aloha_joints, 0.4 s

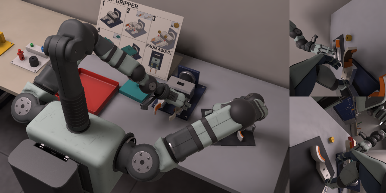R joints 123 39 5 79 -28 -57 -131, 527 -292 60, 38 20 -90, -45 89 2, 56, tips 12 5 104, 20 73 106, 5 74 105, -9 34 55. L joints 123 -6 44 99 8 16 -85, 505 -134 77, 58 0 -82, 0 100 0, 42, tips 12 -11 105, 20 -65 105, 5 -66 105, -9 -34 55. Torso joints 723. Base. Camera -416 -481 1173, 60 33 -73, 48 -88 -1
[2.139, -0.108, 0.776, 1.734, 0.139, 0.272, -1.489, 0.52, 0.012, -0.011, 0.105, 0.020, -0.065, 0.105, 0.005, -0.066, 0.105, -0.009, -0.034, 0.055, 2.150, 0.685, 0.081, 1.371, -0.496, -0.990, -2.286, 0.69, 0.012, 0.005, 0.104, 0.020, 0.073, 0.106, 0.005, 0.074, 0.105, -0.009, 0.034, 0.055, 0.723, 0.000, 0.000, 0.000]

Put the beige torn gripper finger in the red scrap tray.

[2.102, -0.119, 0.754, 1.710, 0.118, 0.284, -1.509, 0.36, 0.013, -0.017, 0.105, 0.020, -0.058, 0.105, 0.005, -0.058, 0.105, -0.009, -0.034, 0.055, 2.151, 0.686, 0.081, 1.372, -0.496, -0.990, -2.287, 0.70, 0.012, 0.005, 0.104, 0.020, 0.074, 0.106, 0.005, 0.074, 0.105, -0.009, 0.034, 0.055, 0.723, 0.000, 0.000, 0.000]
